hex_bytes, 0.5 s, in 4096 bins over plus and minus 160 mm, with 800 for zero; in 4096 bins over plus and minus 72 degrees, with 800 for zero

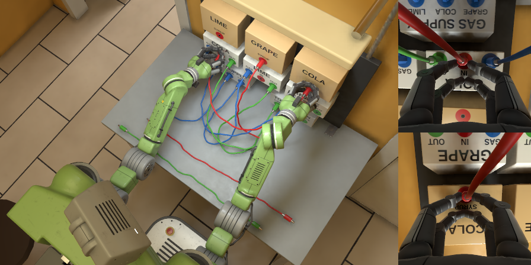R 259 1228 618, 55 32 77, -82 1 58, 10, tips 20 -9 144, 18 16 145, -18 4 142, -18 -4 142. L -48 1355 851, 60 34 72, -77 0 64, 15, tips 19 12 143, 18 -19 146, -18 -7 143, -18 8 143. Base. Camera 1571, -8 93 36, 100 9 0

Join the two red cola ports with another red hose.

800800800800800800FFF80080080080080080080080080080080080084D7EE77E7D89047F0E6D800800800800819801800800800800800800800800800
